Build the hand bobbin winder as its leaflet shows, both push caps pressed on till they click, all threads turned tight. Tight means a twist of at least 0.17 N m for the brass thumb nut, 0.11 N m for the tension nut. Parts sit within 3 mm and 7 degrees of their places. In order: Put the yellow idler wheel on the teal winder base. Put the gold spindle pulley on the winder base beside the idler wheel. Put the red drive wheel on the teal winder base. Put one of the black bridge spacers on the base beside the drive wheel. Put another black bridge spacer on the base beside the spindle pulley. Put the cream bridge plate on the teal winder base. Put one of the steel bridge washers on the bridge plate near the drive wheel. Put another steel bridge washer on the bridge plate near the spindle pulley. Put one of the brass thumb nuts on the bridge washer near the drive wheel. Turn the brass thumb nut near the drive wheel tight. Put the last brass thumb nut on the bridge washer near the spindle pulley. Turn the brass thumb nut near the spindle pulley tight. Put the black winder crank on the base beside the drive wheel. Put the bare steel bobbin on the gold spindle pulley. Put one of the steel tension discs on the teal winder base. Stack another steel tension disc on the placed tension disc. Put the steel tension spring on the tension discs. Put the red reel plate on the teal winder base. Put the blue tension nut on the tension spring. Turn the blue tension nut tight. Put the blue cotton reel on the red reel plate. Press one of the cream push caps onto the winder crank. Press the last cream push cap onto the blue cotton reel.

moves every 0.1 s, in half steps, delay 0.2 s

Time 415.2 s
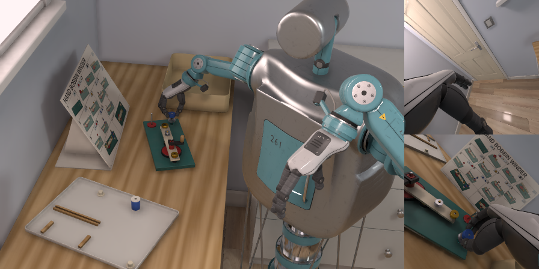C533 R483780711500600500400500497020t515530624i524565625m506565625e566721676 L553670461500600500576500565096t515512623i521394624m504394625e623667452

R500498500500544500500
R500498500500544500500
R500498500500544500500e504528475
R500498500500546500500
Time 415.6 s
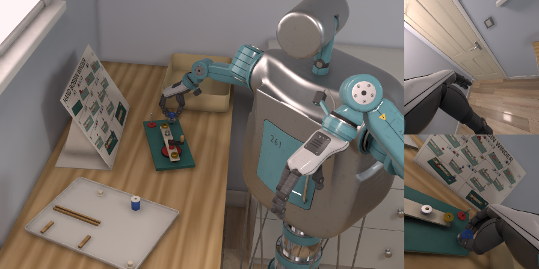C533 R483780711500600500403500525020t515530624i524565625m506565625e569722674 L553670461500600500576500565096t515512623i521394624m504394625e623667452

R501498502500556500500
R499498503500568500500
R499498503500572500500
R501496502500568500500
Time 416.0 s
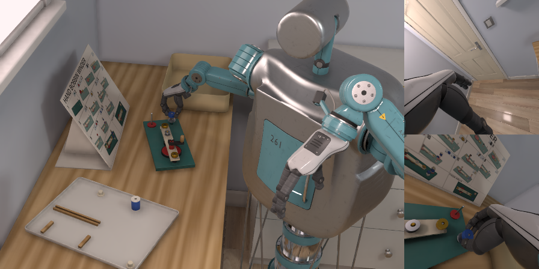C533 R483780711500600500423500564020t515530624i524565625m506565625e568732665 L553670461500600500576500565096t515512623i521394624m504394625e623667452

R501496502502562499500t502523492i498489497m499488495
R501496502502552499500t503525491m499487495
R501496502502532499500t504528489i497487496m499486494
hold
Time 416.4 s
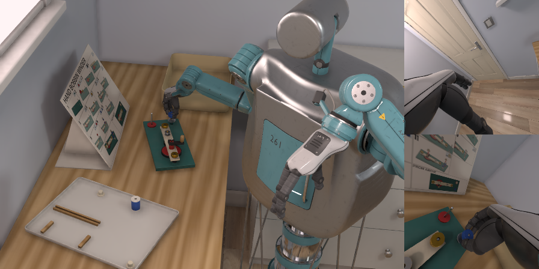C533 R483780711500600500458500591020t514530624i525564625m506565625e560741658 L553670461500600500576500565096t515512623i521394624m504394625e623667452

Rm500486494
hold
hold
R502496503500526500500
R502496503500552500500
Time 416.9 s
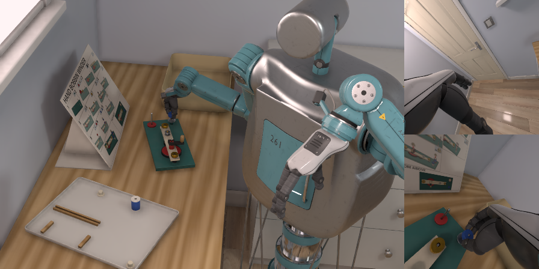C533 R483780711500600500463499593020t514530624i524564625m506565625e558742657 L553670461500600500576500565096t515512623i521394624m504394625e623667452

R499496503500562500500
R499496503500560500500
R501496502500554500500t507529488
R501496502501544497500
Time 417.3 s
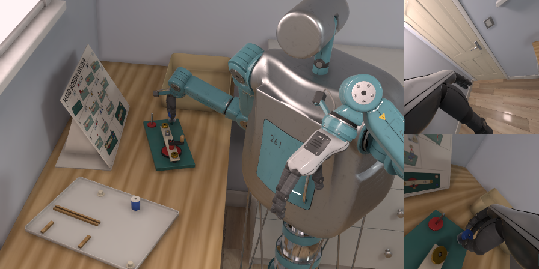C533 R483780711499600500497500600020t513530624i524564625m507565625e547746654 L553670461500600500576500565096t515512623i521394624m504394625e623667452

R501496502501526497500
hold
Rt510529489
R503496501500500500500
